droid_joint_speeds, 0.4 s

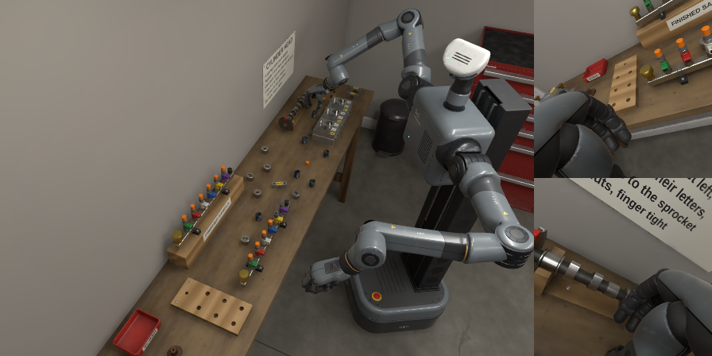R joints 34 127 -66 116 -110 34 -105, 400 -526 84, 1 2 -100, 70 -71 -1, 33, tips 17 22 124, 26 71 125, 6 72 125, -13 40 66. L joints 4 93 -6 108 81 -52 19, 560 464 162, 0 0 -100, -100 7 0, 41, tips 17 -18 124, 26 -75 124, 6 -76 125, -13 -40 67. Torso joints 664. Base. Camera 770 1046 1194, -6 -71 -71, -100 9 0

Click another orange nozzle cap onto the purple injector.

[-0.06, 0.15, -0.48, -0.40, 0.53, -0.52, -0.57, 0.66, 0.000, 0.000, 0.000, 0.000, 0.000, 0.000, 0.000, 0.000, 0.000, 0.000, 0.000, 0.000, -0.01, 0.00, 0.00, 0.00, 0.00, 0.00, 0.00, 0.57, 0.000, 0.000, 0.000, 0.000, 0.000, 0.000, 0.000, 0.000, 0.000, 0.000, 0.000, 0.000, 0.002, 0.000, 0.000, 0.000]
